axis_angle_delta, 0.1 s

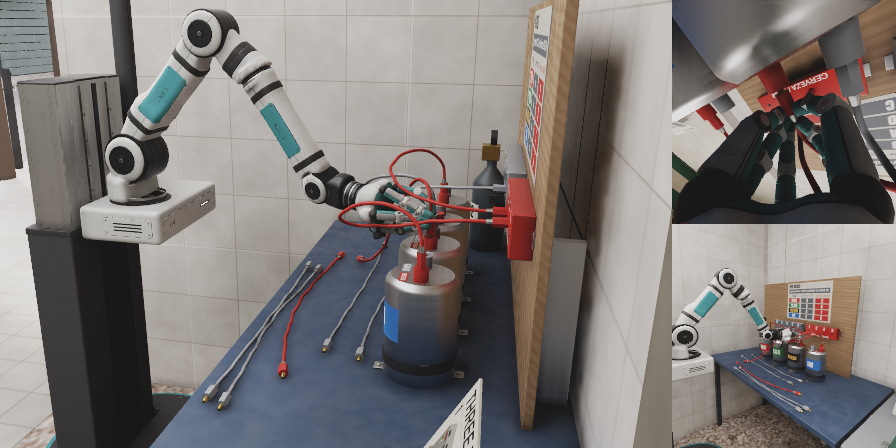R 761 -132 262, 92 -36 -15, 19 8 98, 11, tips 0 -9 149, 25 -4 145, 15 16 147, 0 9 150, 0 1 147. Base. Camera 868 -1380 635, -21 93 -29, 97 23 0

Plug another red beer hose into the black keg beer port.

position: -0.2 0.0 -1.6; rotation: 0.05 0.99 0.08 0.7; gripper: 3.2; thumb: 0.0 3.1 -2.2; index: -3.1 0.6 -1.9; middle: -2.3 -2.8 -2.5; ring: 2.0 -3.8 -3.2; little: 3.4 1.1 -2.9
base: 0.0 0.0 0.0
